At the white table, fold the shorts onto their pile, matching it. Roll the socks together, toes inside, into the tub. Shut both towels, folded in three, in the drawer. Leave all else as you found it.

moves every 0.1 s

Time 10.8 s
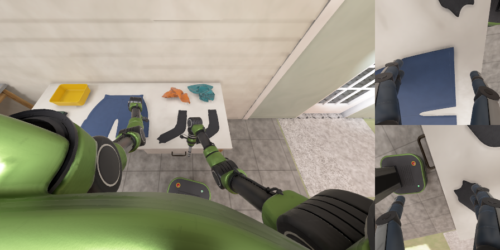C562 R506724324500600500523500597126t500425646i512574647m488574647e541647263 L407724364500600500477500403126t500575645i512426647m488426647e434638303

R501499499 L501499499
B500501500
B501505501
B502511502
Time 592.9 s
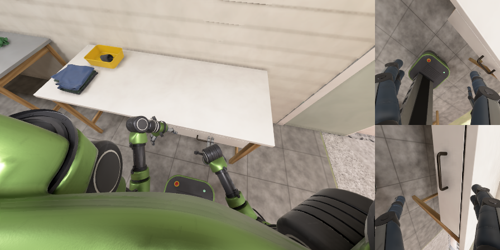C562 R534699309514575564517434573126t500425645i512574647m488573647e564652209 L464672319505600502591494540126t500575645i512426646m488426646e449652232

R511484479496500500500
R512484479496500501500
R513485479496500501500
R515486480496500501500
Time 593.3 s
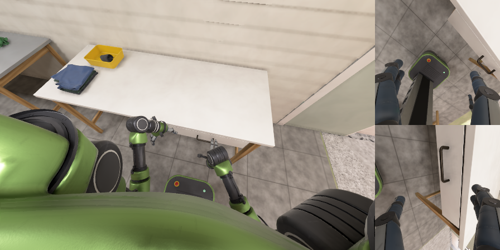C562 R538694302514579560518438577126t500425645i512574647m488574647e566651204 L464672319505600502591494540126t500575645i512426646m488426646e449652232

R516487480496500500500
R517488481496500500500
R517488481496500500500
R516490484497500501500
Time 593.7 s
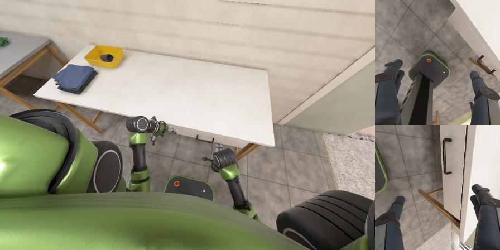C561 R543690296513581557518442579126t500425645i512574647m488574647e565649198 L464672319505600502591494540126t500575645i512426646m488426646e449652232

R513493487
R508496492
R504498496499501500500
hold
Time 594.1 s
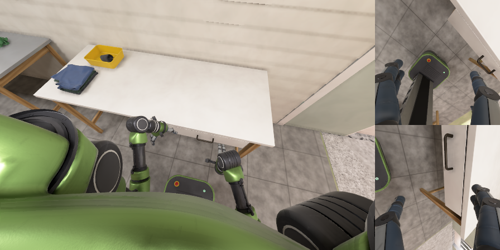C561 R546688293512582555519443580126t500425645i512574647m488574647e564648194 L464672319505600502591494540126t500575645i512426646m488426646e449652232

hold
hold
hold
hold
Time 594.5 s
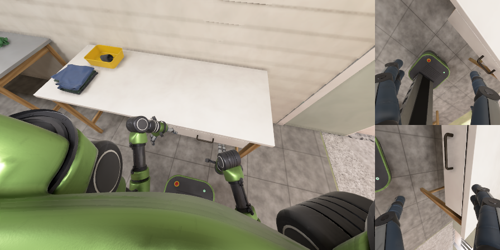C561 R546688293513582555519443580126t500425645i512574647m488574647e564648195 L464672319505600502591494540126t500575645i512426646m488426646e449652232

hold
hold
hold
hold
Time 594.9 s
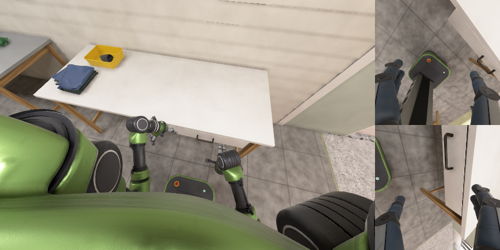C561 R546688293513582555519443580126t500425645i512574647m488574647e564648195 L464672319505600502591494540126t500575645i512426646m488426646e449652232

done
